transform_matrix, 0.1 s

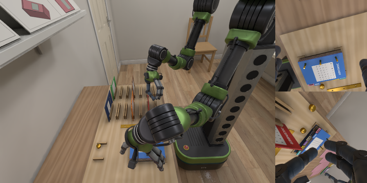R 444 241 969, -11 74 -67, -71 41 57, 11, tips 0 -14 145, 12 13 146, -12 14 146. L 527 558 963, 0 -2 -100, 94 -35 0, 126, tips 0 75 145, 12 -74 147, -12 -74 147. Base. Camera 505 800 1452, 4 -79 -62, -100 0 -7
right matrix: -0.699 -0.706 -0.111 0.444 -0.536 0.414 0.736 0.241 -0.473 0.574 -0.668 0.969; gripper: 0.011; thumb: 0.000 -0.014 0.145; index: 0.012 0.013 0.146; middle: -0.012 0.014 0.146
left matrix: 0.348 0.937 -0.002 0.527 0.937 -0.348 -0.020 0.558 -0.019 0.005 -1.000 0.963; gripper: 0.126; thumb: 0.000 0.075 0.145; index: 0.012 -0.074 0.147; middle: -0.012 -0.074 0.147
base: 0.000 0.000 0.000

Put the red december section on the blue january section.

right matrix: -0.488 -0.860 -0.150 0.457 -0.733 0.310 0.606 0.200 -0.474 0.405 -0.782 0.968; index: 0.012 0.014 0.146; middle: -0.012 0.013 0.146
